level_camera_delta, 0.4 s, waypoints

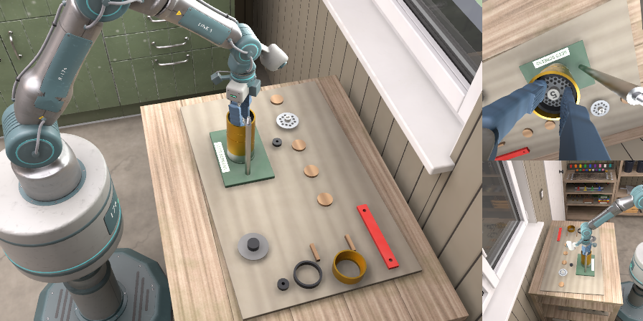R 6 1012 1016, 0 100 0, 40 0 91, 29. Base. Camera 1182, 0 77 64, 100 0 0

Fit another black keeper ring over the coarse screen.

R499501498501500501496
